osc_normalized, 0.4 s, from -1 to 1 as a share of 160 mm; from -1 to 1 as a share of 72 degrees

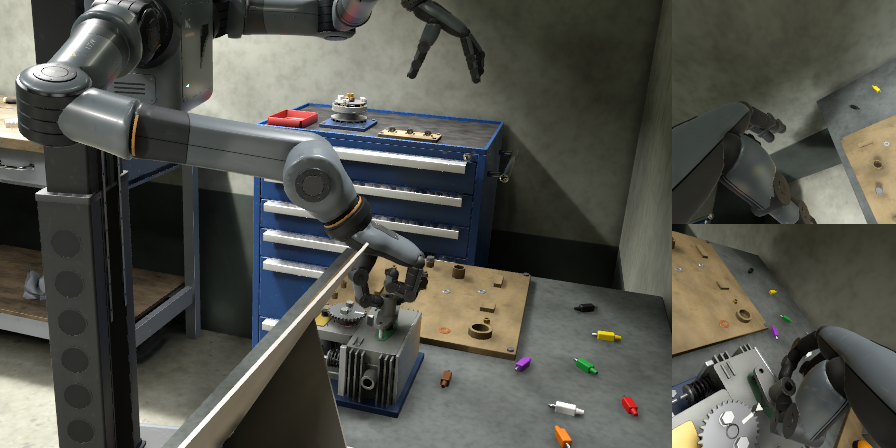R 533 -508 103, 5 0 -100, 97 23 5, 7, tips 17 29 107, 25 60 109, 6 45 63, -14 43 56. L 606 -13 362, 0 0 -100, -100 0 0, 96, tips 17 13 122, 29 -106 123, 6 -107 125, -18 -107 121. Base. Camera 523 -1417 522, -7 95 -32, 99 9 4

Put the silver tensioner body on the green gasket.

[0.000, -0.004, -0.024, 0.000, 0.000, 0.000, 1.00, 0.000, 0.000, 0.000, 0.000, 0.000, 0.000, 0.000, 0.000, 0.000, 0.000, 0.000, 0.000, 0.000, 0.000, 0.000, 0.000, 0.000, 0.000, -1.00, 0.000, 0.000, 0.000, 0.000, 0.000, 0.000, 0.000, 0.000, 0.000, 0.000, 0.000, 0.000, 0.000, 0.000, 0.000]
